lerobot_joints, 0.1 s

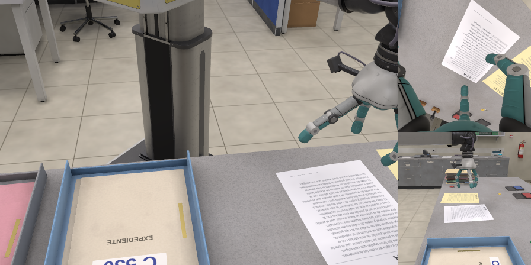R joints -75 217 241 -6 -93 -65, 303 851 1042, 9 -7 -99, -77 63 -11, 129, tips 0 -112 126, 46 26 147, -46 26 147. Torso joints 806. Camera 904 948 1455, -65 -48 -59, -60 80 1
{"j1.pos": -75.1, "j2.pos": 217.3, "j3.pos": 241.4, "j4.pos": -5.9, "j5.pos": -92.6, "j6.pos": -65.4, "grip.pos": 91, "thumb_x.pos": 0.0, "thumb_y.pos": -111.8, "thumb_z.pos": 126.1, "index_x.pos": 45.8, "index_y.pos": 26.4, "index_z.pos": 147.0, "middle_x.pos": -45.8, "middle_y.pos": 26.4, "middle_z.pos": 147.0, "t1.pos": 806.3}

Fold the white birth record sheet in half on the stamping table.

{"j1.pos": -75.1, "j2.pos": 217.4, "j3.pos": 241.5, "j4.pos": -5.9, "j5.pos": -92.6, "j6.pos": -65.4, "grip.pos": 91, "thumb_x.pos": 0.0, "thumb_y.pos": -111.9, "thumb_z.pos": 125.9, "index_x.pos": 45.8, "index_y.pos": 26.3, "index_z.pos": 146.8, "middle_x.pos": -45.8, "middle_y.pos": 26.3, "middle_z.pos": 146.8, "t1.pos": 778.3}
